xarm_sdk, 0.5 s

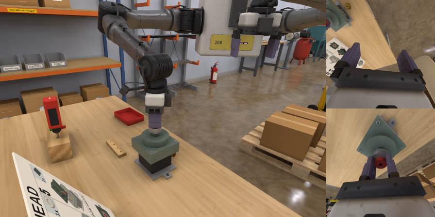R 525 -350 179, 0 -1 -100, -100 2 0, 29. L 490 -69 393, 0 0 -100, 0 100 0, 94. Base. Camera 1073 -327 467, -91 0 -41, -1 100 2
right.set_servo_cartesian([524.9, -349.8, 178.5, 179.9, -0.4, -90.9])
right.set_gripper_position(259)
left.set_servo_cartesian([490.2, -69.0, 393.0, -180.0, 0.0, -180.0])
left.set_gripper_position(850)
base.move(0.0, 0.0, 0.0)

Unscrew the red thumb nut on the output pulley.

right.set_servo_cartesian([524.9, -348.8, 178.7, 180.0, 0.0, -28.4])
right.set_gripper_position(8)
left.set_servo_cartesian([490.2, -68.6, 392.8, -180.0, 0.0, -180.0])
base.move(0.1, 0.1, 0.0)
